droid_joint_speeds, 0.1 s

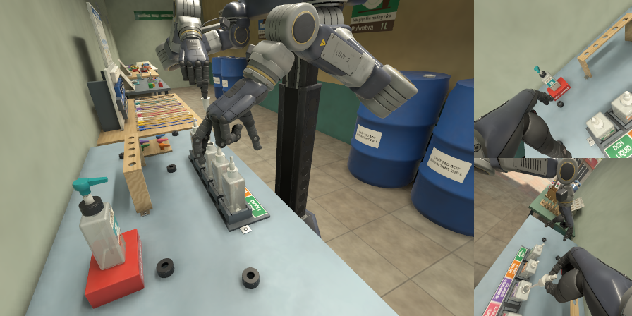R joints 10 79 -66 92 71 -78 12, 445 103 1101, 0 0 -100, 43 90 0, 1, tips 15 35 124, 16 58 125, 7 45 63, -10 43 56, -22 42 51. L joints 67 63 -63 92 66 -78 -7, 532 335 1032, 0 0 -100, -94 34 0, 96, tips 16 12 123, 24 -106 124, 6 -106 126, -10 -40 66, -22 -39 60. Torso joints 629. Base. Camera 759 663 1222, -53 -71 -46, -79 62 -5

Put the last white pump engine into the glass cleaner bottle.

[-0.02, -0.01, -0.01, -0.06, -0.01, 0.03, -0.04, 1.00, 0.000, 0.000, 0.000, 0.000, 0.000, 0.000, 0.000, 0.000, 0.000, 0.000, 0.000, 0.000, 0.000, 0.000, 0.000, 0.03, -0.11, -0.05, -0.08, -0.16, 0.11, 0.04, 0.00, -0.005, -0.032, 0.006, -0.001, 0.025, 0.004, 0.002, 0.022, -0.007, 0.000, 0.000, 0.000, 0.000, 0.000, 0.000, 0.000, 0.000, 0.000, 0.00]
